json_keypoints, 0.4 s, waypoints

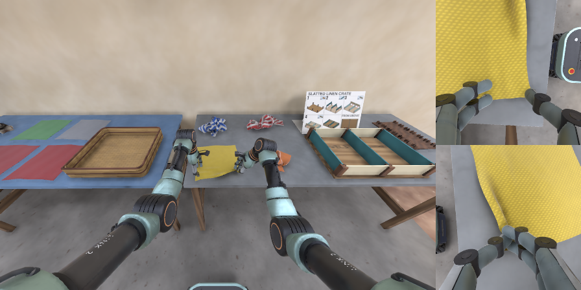R 641 -108 50, 24 39 -89, 97 -10 22, 0, tips 0 -3 145, 12 -1 146, -12 4 147. L 633 105 43, 2 -13 -99, -100 0 -2, 44, tips 0 31 145, 12 -30 146, -12 -30 146. Base. Head 0 42. Camera 136 0 671, 74 0 -67, 0 -100 0
{"right": {"points": [611.1, -154.9, 155.9, 630.8, -106.8, 47.3, 650.2, -108.8, 51.8], "thumb": [0.0, -3.4, 145.2], "index": [11.5, -0.6, 146.2], "middle": [-11.5, 3.5, 147.4]}, "left": {"points": [631.2, 121.5, 162.0, 600.8, 105.3, 42.7, 665.2, 105.4, 43.6], "thumb": [0.0, 31.5, 145.3], "index": [11.5, -30.2, 146.4], "middle": [-11.5, -29.9, 146.4]}, "base": [0.0, 0.0, 0.000], "head": [-0.001, 0.732]}

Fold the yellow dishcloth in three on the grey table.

{"right": {"points": [610.5, -155.4, 155.8, 630.3, -107.3, 47.2, 649.7, -109.2, 51.7], "thumb": [0.0, 10.2, 137.9], "index": [11.5, -10.6, 140.7], "middle": [-11.5, -10.2, 141.0]}, "left": {"points": [631.5, 104.3, 145.1, 600.4, 104.0, 24.8, 665.2, 104.1, 25.5], "thumb": [0.0, 31.8, 145.4], "index": [11.5, -30.3, 146.3], "middle": [-11.5, -29.6, 146.7]}, "base": [-0.3, -0.1, 0.000]}
